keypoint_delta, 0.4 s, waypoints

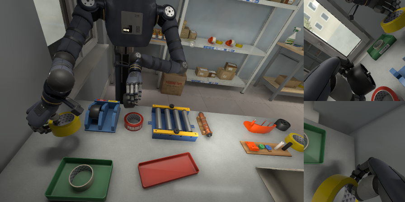R -322 466 366, -12 92 36, -64 20 -74, 10, tips 17 33 124, 21 59 125, 4 57 125, -13 52 122, -28 54 109. L -37 446 565, 16 90 -40, 9 39 92, 68, tips 15 -6 125, 22 -90 125, 4 -87 125, -12 -82 122, -27 -81 111. Base. Camera 628, 9 62 78, 99 -14 0

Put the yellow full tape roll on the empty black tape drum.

R499458562583505454604505464t498520493i499488496m500494497 L500500500499494487501505514t501479499i499515500m500507500r500500500l499496498 B500500500
